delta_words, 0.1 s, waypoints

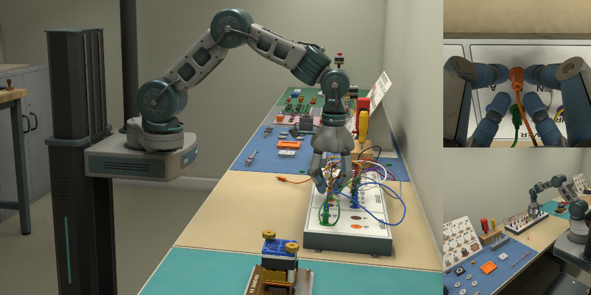R 278 444 1368, 0 100 -1, 84 1 55, 29, tips 0 -25 158, 24 0 157, 0 23 157, -24 0 157. Base. Camera 525, 0 24 97, 100 -1 0

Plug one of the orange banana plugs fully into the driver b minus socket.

R right 1 up 23 away 1 tipaway 0 open 10t500499500i503500501m500509501r498500500 B500500499
